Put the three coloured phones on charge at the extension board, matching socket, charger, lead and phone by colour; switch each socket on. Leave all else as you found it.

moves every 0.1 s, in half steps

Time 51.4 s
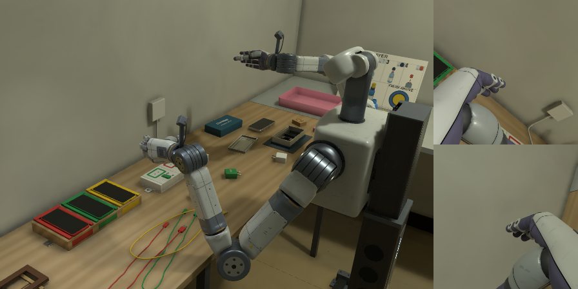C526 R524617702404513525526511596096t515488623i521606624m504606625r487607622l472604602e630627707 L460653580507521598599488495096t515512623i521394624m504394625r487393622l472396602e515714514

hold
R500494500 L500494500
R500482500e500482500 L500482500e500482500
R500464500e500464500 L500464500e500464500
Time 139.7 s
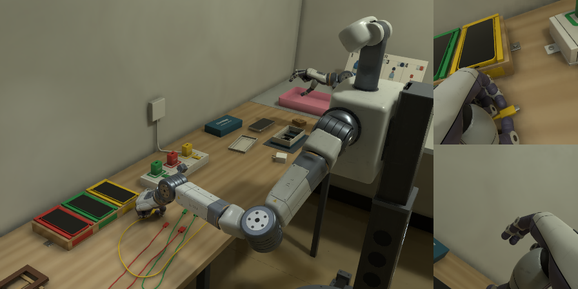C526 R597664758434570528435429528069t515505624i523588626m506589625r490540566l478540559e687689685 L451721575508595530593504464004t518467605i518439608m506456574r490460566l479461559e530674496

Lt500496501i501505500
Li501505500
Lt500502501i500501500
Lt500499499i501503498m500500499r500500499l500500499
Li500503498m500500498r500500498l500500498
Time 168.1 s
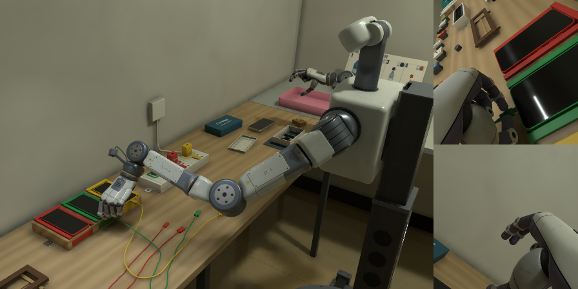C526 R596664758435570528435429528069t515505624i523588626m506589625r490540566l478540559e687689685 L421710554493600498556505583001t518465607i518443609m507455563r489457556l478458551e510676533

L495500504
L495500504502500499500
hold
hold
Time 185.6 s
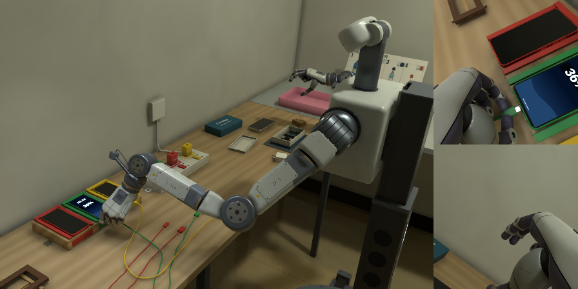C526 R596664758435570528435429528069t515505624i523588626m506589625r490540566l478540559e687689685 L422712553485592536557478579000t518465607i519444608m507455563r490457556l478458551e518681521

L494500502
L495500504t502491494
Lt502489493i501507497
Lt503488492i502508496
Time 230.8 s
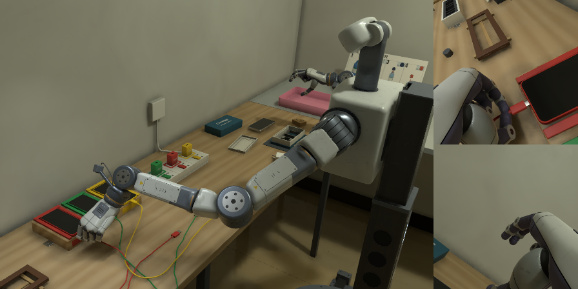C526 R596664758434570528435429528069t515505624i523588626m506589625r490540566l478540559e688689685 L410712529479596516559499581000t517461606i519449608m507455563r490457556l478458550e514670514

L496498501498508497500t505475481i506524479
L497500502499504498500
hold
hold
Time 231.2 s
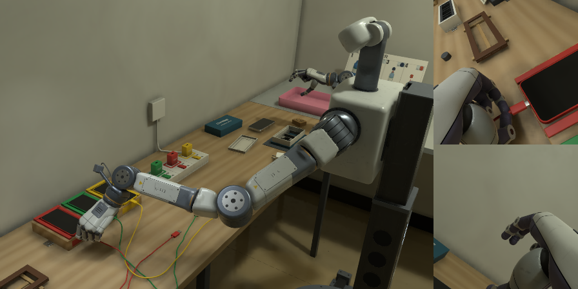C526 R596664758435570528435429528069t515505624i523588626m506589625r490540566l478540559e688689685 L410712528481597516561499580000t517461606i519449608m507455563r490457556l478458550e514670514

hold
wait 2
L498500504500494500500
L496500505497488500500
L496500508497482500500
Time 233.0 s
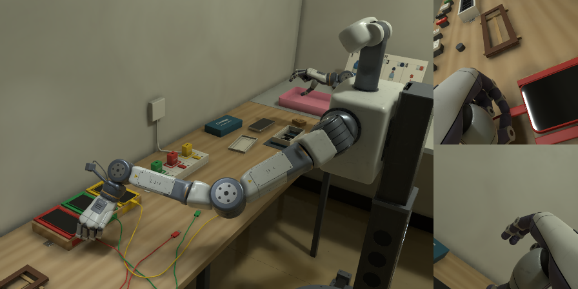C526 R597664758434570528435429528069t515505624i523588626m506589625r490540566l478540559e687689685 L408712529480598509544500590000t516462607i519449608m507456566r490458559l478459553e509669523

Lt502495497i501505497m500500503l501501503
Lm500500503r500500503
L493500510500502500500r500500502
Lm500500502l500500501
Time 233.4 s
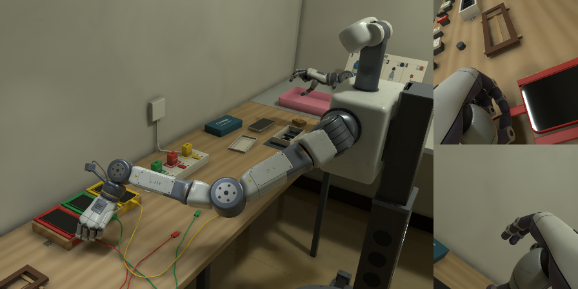C526 R597664758434570528435429528069t515505624i523588626m506589625r490540566l478540559e687689685 L409712529480597510543500590000t516462607i520449608m507456569r490459562l479460556e509669523

Lt502495498
L495500506t502498498i500502498m499500502r500501501l500500501
L498500504500500500500t502503500i499494499m499500503r500500502l500500502
L498500501t501507500i498489500m500500503r500500502
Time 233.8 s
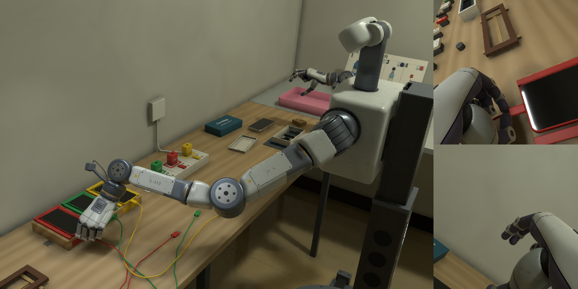C526 R597664758435570528435429528069t515505624i523588626m506589625r490540566l478540559e688689685 L408712530480598510544500590000t517463606i519445607m506456573r490459564l478461558e509669523

L500500500t501508501i498489500m500500502r500500502l500500502
Lt502507501m500500501
L500500500t502505501i500498500r500501501
hold
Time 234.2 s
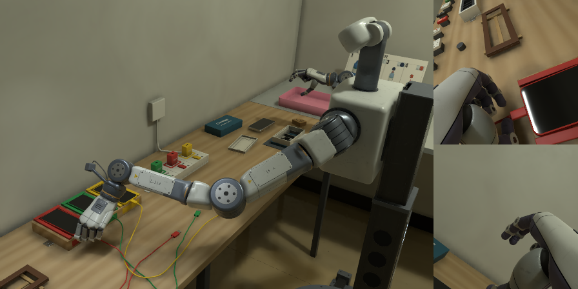C526 R596664758435570528435429528069t515505624i523588626m506589625r490540566l478540559e688689685 L409712529480598509544500590008t517470606i518436608m506456574r490460566l478461559e509669523

hold
Lt502502500
hold
L501492502
L503480500t502501501
L504462499t502500501e499484486
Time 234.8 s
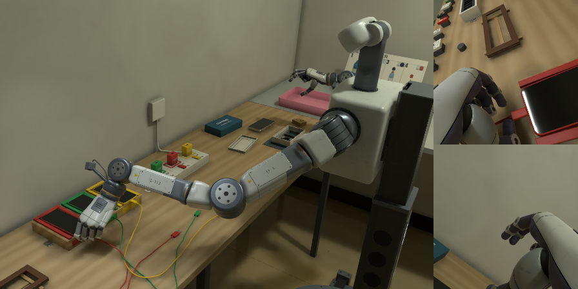C526 R596664758435570528435429528069t515505624i523588626m506589625r490540566l478540559e688689685 L409710529480598509544500590010t518472606i518437608m506456574r490460566l478461559e509669522

L506452498t500498500
L506454498t499498500
L505464496
L502480499t499499500
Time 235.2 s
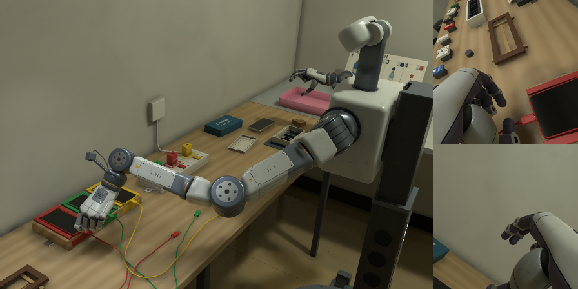C526 R596664758435570528435429528069t515505624i523588626m506589625r490540566l478540559e687689685 L410702529480598509544500590008t518470607i518437608m506456574r490460566l478461559e509666519

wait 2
L500500500
hold
L505494504500502500500t500502500i499498500
L515482506501508502500
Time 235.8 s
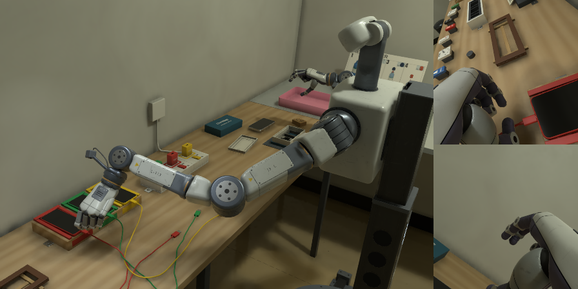C526 R596664758435570528435429528069t515505624i523588626m506589625r490540566l478540559e687689685 L410700529480598510544500590008t517469607i518436608m506456574r490460566l478461559e509666519

L530474513501518502500
L547476519501528502500
L563486530503534500500
L571494534503538500500
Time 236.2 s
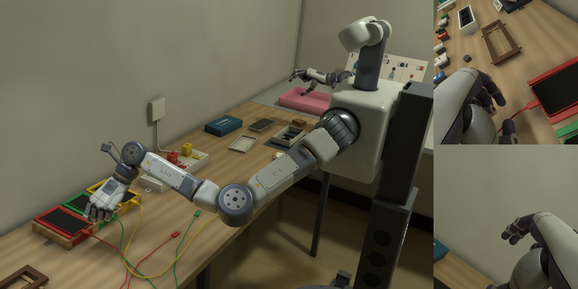C526 R596664758434570528435429528069t515505624i523588626m506589625r490540566l478540559e687689685 L419696533481597514558500582010t517471607i517435608m506456574r490460566l478461559e515667509

L575498536503540500500e549490423
L576502538502540503500
L577504539502540503500
L580508540503540500500
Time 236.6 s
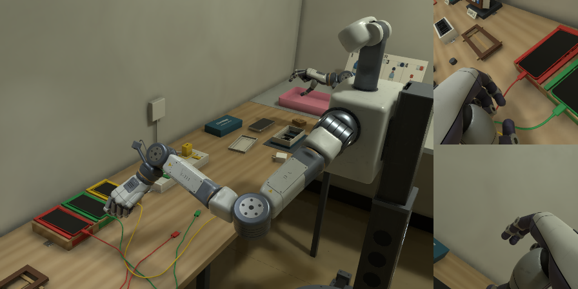C526 R596664758434570528435429528069t515505624i523588626m506589625r490540566l478540559e687689685 L434696540483597519578501563010t517471607i517435608m506456574r490460566l478461559e525664494

L577510539503540500500
L579512541503540500500
L579512541504540502500
L579514541503540500500e531434454
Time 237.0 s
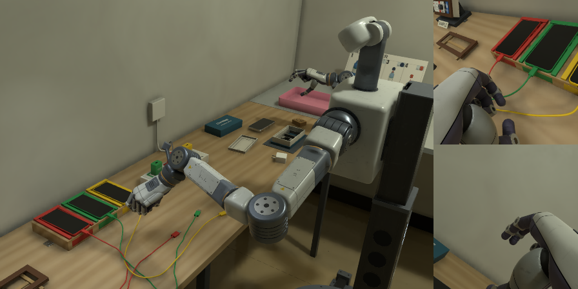C526 R596664758434570528435429528069t515505624i523588626m506589625r490540566l478540559e687689685 L449698548488596524592501540010t517471607i517435608m506456574r490460566l478461559e533656483

L579518541503540500500e527436462
L577518542503540500500e527462472
L577522542503540500500e534500479
L577522542503540500500e538522484
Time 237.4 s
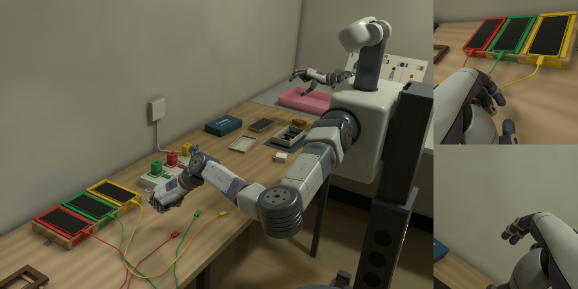C526 R596665758435570528435429528069t515505624i523588626m506589625r490540566l478540559e688689685 L465702557495596528599501514010t517471607i517435608m506456574r490460566l478461559e538649477

L574526542504540502500e538526487
L571528541502540503500
L566532541501538502500
L560532540501536502500
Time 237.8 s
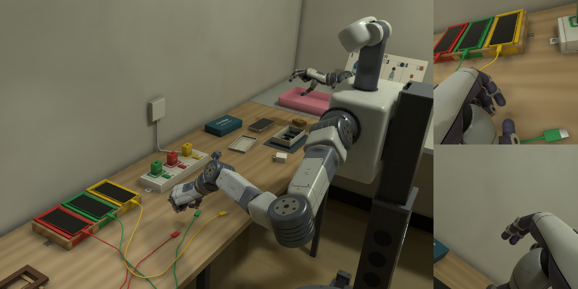C526 R596664758435570528435429528069t515505624i523588626m506589625r490540566l478540559e687689685 L480707565501595530599503487010t517471607i517435608m506456574r490460566l478461559e544653475

L547534535503530500500
L532530526503522500500
L516522515
L506512508500504500500
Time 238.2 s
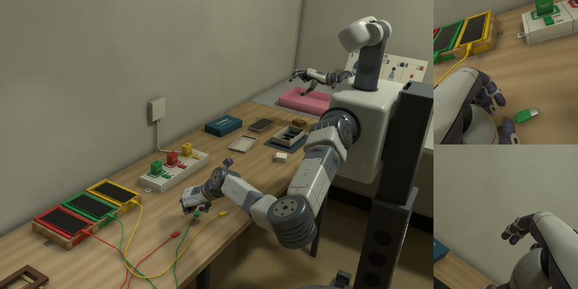C526 R596664758435570528435429528069t515505624i523588626m506589625r490540566l478540559e688689685 L487713571505595530596504471010t517471607i517435608m506456574r490460566l478461559e545653475

hold
hold
hold
L500514507
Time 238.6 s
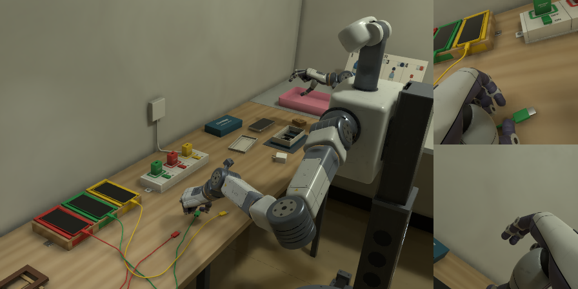C526 R596664758435570528435429528069t515505624i523588626m506589625r490540566l478540559e688689685 L487713571505595530596504471010t517471607i517435608m506456574r490460566l478461559e544654475

L504526515
L503534518
L502532513500502500500
L502530509
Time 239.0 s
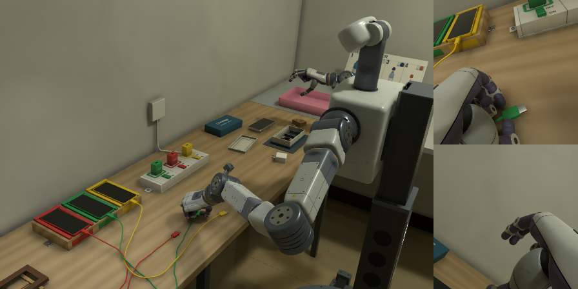C526 R596664758435570528435429528069t515505624i523588626m506589625r490540566l478540559e688689685 L488719574506595530595504471010t517471607i517435608m506456574r490460566l478461559e544660477

L501526504
L501516502
hold
hold
Lt500496502i501505500
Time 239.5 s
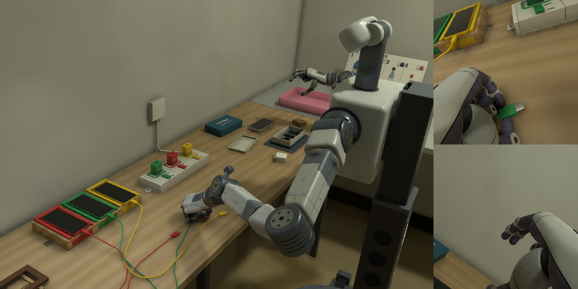C526 R597664758434570528435429528069t515505624i523588626m506589625r490540566l478540559e687689685 L488721574506595530595504470009t518470605i517435608m506456574r490460566l478461559e545662478

hold
Li501505500
Lt499498501i500505500
Lt499501500i500502499
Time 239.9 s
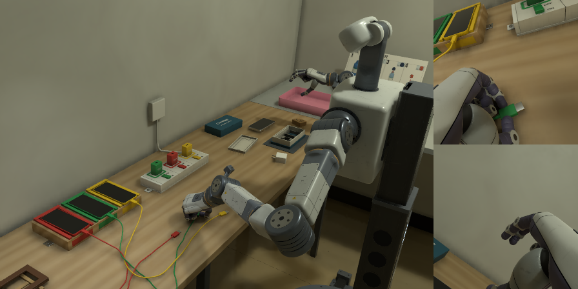C526 R597664758434570528435429528069t515505624i523588626m506589625r490540566l478540559e687689685 L488721574506595530595504470004t518467606i518440608m506456574r490460566l478461559e544662478

Lt500495498i501507496m500500498r500499498l501500498
Lt501490495i502511493m500500497r500500497
Lt501488496i502511494m500500497r500500497l501500497
Lt500488495i502512494m500500497r500500497
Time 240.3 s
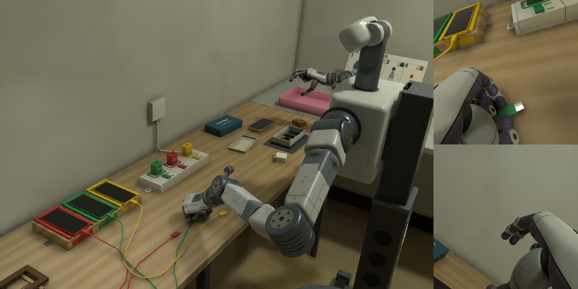C526 R597664758434570528435429528069t515505624i523588626m506589625r490540566l478540559e688689685 L488721574506595530595504470003t518467605i518441607m506456571r490460563l479460557e545662478

Lm500500497r500500497l500500498
Lm500500497r500500497l500500498
Lm500500497r500500497l500499498
hold
Lt501488494m500500497r500499498l500499498
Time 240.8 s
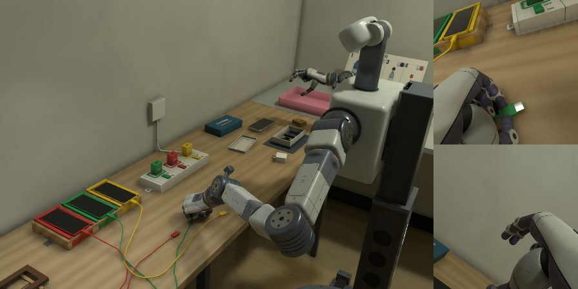C526 R597664758434570528435429528069t515505624i523588626m506589625r490540566l478540559e688689685 L488721574506595530595504470002t518466605i518441607m506456566r491460558l479459553e545662478

L499508498
L499504498
L497500500m500499498r499499499l500499498
L497494500
L500488500
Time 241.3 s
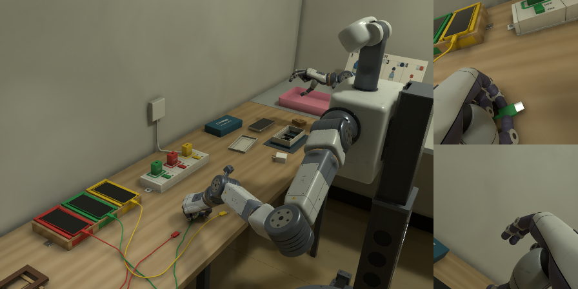C526 R596664758435570528435429528069t515505624i523588626m506589625r490540566l478540559e688689685 L488721574506595530595503470003t518466606i518441607m506455563r490458557l478458551e544662478

L502482499t501491495i502509496r500499499e492478496
L500478500t500495497i501505498
L500478500r500499499
L500482500r500499499
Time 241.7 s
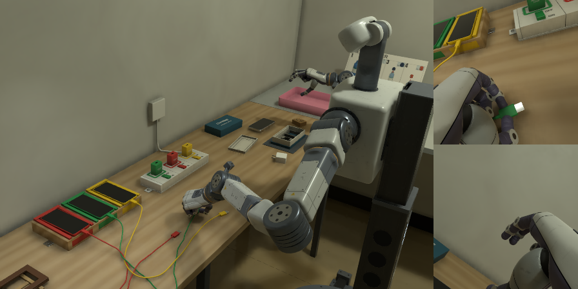C526 R596664758435570528435429528069t515505624i523588626m506589625r490540566l478540559e688689685 L488717574506595530595504471003t518466606i518441607m506455563r490458556l478458551e543658477

L500490500
hold
hold
hold
L500484500
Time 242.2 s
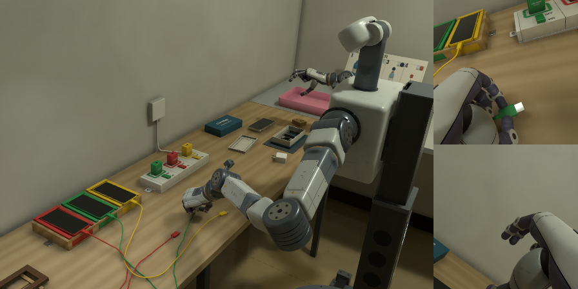C526 R596664758435570528435429528069t515505624i523588626m506589625r490540566l478540559e688689685 L488716574506595530595504470003t518466606i518441607m506455563r490457556l478458550e543657477

L498466504
L493444510496506508500
L489432518492512516500
L485432526488518524500
